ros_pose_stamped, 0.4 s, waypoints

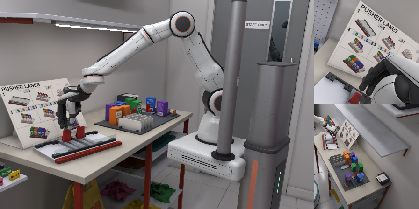R 603 389 104, 10 3 -99, 99 -6 10, 12, tips 21 50 176, 34 84 178, 9 83 178, -14 58 86, -31 57 79. Base. Camera -509 1142 513, 61 -76 -22, -78 -63 5
pose: {position: {x: 0.6032, y: 0.3889, z: 0.1043}, orientation: {x: 0.726, y: 0.686, z: 0.046, w: 0.025}}
gripper: {position: 0.0122}
thumb: {thumb_x: 0.0209, thumb_y: 0.0500, thumb_z: 0.1761}
index: {index_x: 0.0340, index_y: 0.0837, index_z: 0.1780}
middle: {middle_x: 0.0086, middle_y: 0.0832, middle_z: 0.1779}
ring: {ring_x: -0.0144, ring_y: 0.0581, ring_z: 0.0863}
little: {little_x: -0.0312, little_y: 0.0566, little_z: 0.0788}
base: {forward: 0.0000, left: 0.0000, turn_left: 0.000}

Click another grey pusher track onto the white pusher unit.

pose: {position: {x: 0.6124, y: 0.3405, z: 0.1654}, orientation: {x: 0.726, y: 0.686, z: 0.045, w: 0.025}}
gripper: {position: 0.0127}
thumb: {thumb_x: 0.0210, thumb_y: 0.0496, thumb_z: 0.1762}
index: {index_x: 0.0335, index_y: 0.0837, index_z: 0.1782}
middle: {middle_x: 0.0093, middle_y: 0.0837, middle_z: 0.1782}
ring: {ring_x: -0.0143, ring_y: 0.0581, ring_z: 0.0909}
little: {little_x: -0.0300, little_y: 0.0563, little_z: 0.0815}
base: {forward: 0.0001, left: 0.0000, turn_left: 0.000}
